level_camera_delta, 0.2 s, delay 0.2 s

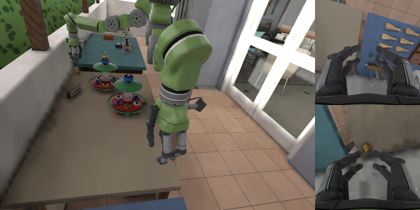R -544 480 1264, 1 100 0, -2 0 -100, 25, tips 18 -21 146, 18 20 146, -18 21 146, -18 -21 146. L 56 327 304, 0 100 0, 39 0 -92, 36, tips 18 26 147, 18 -26 147, -18 -26 147, -18 26 147. Base. Camera 611, 7 54 84, 99 -13 0

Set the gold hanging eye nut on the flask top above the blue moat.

R500543500500490501497t500502501i500499500m500499500r500501501 L500500500t500500500i500500500m500500500r500500500 B500500500
